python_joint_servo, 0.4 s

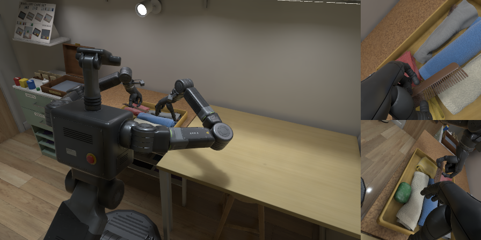R joints 81 50 -50 116 101 -82 -20, 426 -131 904, 0 0 -100, 11 99 0, 96, tips 15 -10 124, 21 103 125, 4 104 126, -13 104 122, -28 99 105. L joints 87 33 -63 103 68 -104 57, 505 120 856, -37 3 -93, -93 7 37, 22, tips 17 -21 107, 17 -71 108, 6 -45 64, -10 -42 57, -21 -41 52. Torso joints 162. Base. Camera -577 -663 1602, 77 34 -54, 40 -92 -1
right.servo_j([1.410, 0.870, -0.881, 2.026, 1.768, -1.432, -0.348])
right.gripper.move(0.096)
right.move_thumb(0.015, -0.010, 0.124)
right.move_index(0.021, 0.103, 0.125)
right.move_middle(0.004, 0.104, 0.126)
right.move_ring(-0.013, 0.104, 0.122)
right.move_little(-0.028, 0.099, 0.105)
left.servo_j([1.518, 0.571, -1.092, 1.791, 1.190, -1.812, 0.996])
left.gripper.move(0.022)
left.move_thumb(0.017, -0.021, 0.107)
left.move_index(0.017, -0.071, 0.108)
left.move_middle(0.006, -0.045, 0.064)
left.move_ring(-0.010, -0.042, 0.057)
left.move_little(-0.021, -0.041, 0.052)
torso.move(0.162)
base.move(0.000, 0.000, 0.000)

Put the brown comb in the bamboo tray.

right.servo_j([1.414, 0.869, -0.879, 2.027, 1.769, -1.434, -0.346])
right.move_little(-0.028, 0.102, 0.103)
left.servo_j([1.600, 0.655, -1.220, 1.914, 1.335, -1.769, 1.141])
left.gripper.move(0.006)
left.move_thumb(0.017, -0.024, 0.106)
left.move_index(0.018, -0.068, 0.107)
left.move_ring(-0.011, -0.042, 0.057)
